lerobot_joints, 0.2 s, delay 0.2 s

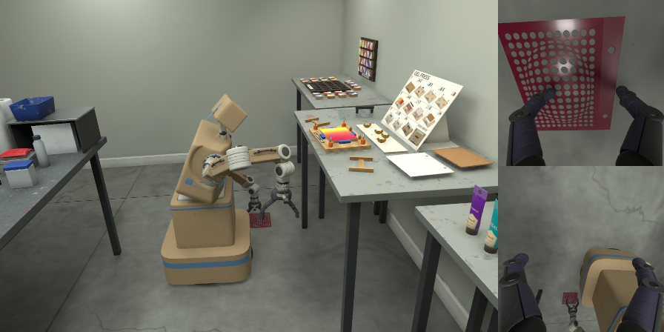R joints 170 51 -142 106 -84 33 -57, 397 -431 537, -14 0 -99, -98 -12 14, 126, tips 0 -87 138, 0 87 138. L joints 19 23 -4 57 -31 -43 30, 293 407 16, 2 0 -100, -100 0 -2, 96, tips 0 64 144, 0 -49 146. Torso joints 8. Base. Camera 297 -1846 1412, -1 92 -40, 100 -1 -6
{"right_j1.pos": 170.4, "right_j2.pos": 51.4, "right_j3.pos": -142.3, "right_j4.pos": 106.2, "right_j5.pos": -83.7, "right_j6.pos": 33.4, "right_j7.pos": -57.4, "right_grip.pos": 100, "right_thumb_x.pos": 0.0, "right_thumb_y.pos": -87.4, "right_thumb_z.pos": 137.6, "right_index_x.pos": 0.0, "right_index_y.pos": 87.1, "right_index_z.pos": 138.2, "left_j1.pos": 19.2, "left_j2.pos": 22.9, "left_j3.pos": -4.3, "left_j4.pos": 57.5, "left_j5.pos": -31.4, "left_j6.pos": -43.4, "left_j7.pos": 30.2, "left_grip.pos": 76, "left_thumb_x.pos": 0.0, "left_thumb_y.pos": 63.6, "left_thumb_z.pos": 144.5, "left_index_x.pos": 0.0, "left_index_y.pos": -49.0, "left_index_z.pos": 146.1, "t1.pos": 7.5, "forward.pos": 0.0, "left.pos": 0.0, "turn_left.pos": 0.0}

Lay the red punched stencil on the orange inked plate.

{"right_j1.pos": 170.4, "right_j2.pos": 51.4, "right_j3.pos": -142.3, "right_j4.pos": 106.2, "right_j5.pos": -83.8, "right_j6.pos": 33.4, "right_j7.pos": -57.4, "right_grip.pos": 100, "right_thumb_x.pos": 0.0, "right_thumb_y.pos": -87.9, "right_thumb_z.pos": 137.9, "right_index_x.pos": 0.0, "right_index_y.pos": 87.4, "right_index_z.pos": 138.1, "left_j1.pos": 18.7, "left_j2.pos": 23.0, "left_j3.pos": -4.0, "left_j4.pos": 58.7, "left_j5.pos": -31.9, "left_j6.pos": -44.1, "left_j7.pos": 30.8, "left_grip.pos": 81, "left_thumb_x.pos": 0.0, "left_thumb_y.pos": 61.4, "left_thumb_z.pos": 145.6, "left_index_x.pos": 0.0, "left_index_y.pos": -67.5, "left_index_z.pos": 145.1, "t1.pos": 7.4, "forward.pos": -0.1, "left.pos": 0.1, "turn_left.pos": 0.0}
